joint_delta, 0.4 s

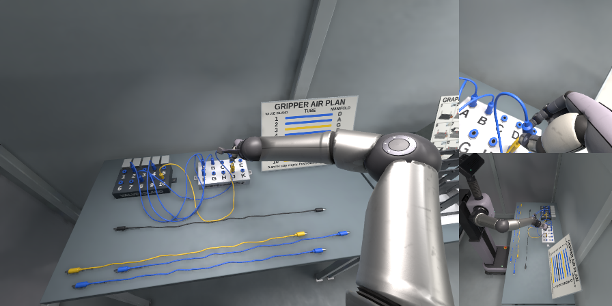R joints 114 35 48 98 56 35 -74, 604 -70 166, 13 33 -94, 97 -22 6, 2, tips 12 30 104, 13 51 105, 5 38 53, -9 36 47. Torso joints 824. Base. Camera 132 -11 679, 69 -7 -72, -11 -99 0

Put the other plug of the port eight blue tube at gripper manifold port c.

R359466577307475327586498t502519492i503481491m500500500r500500500 B500500500
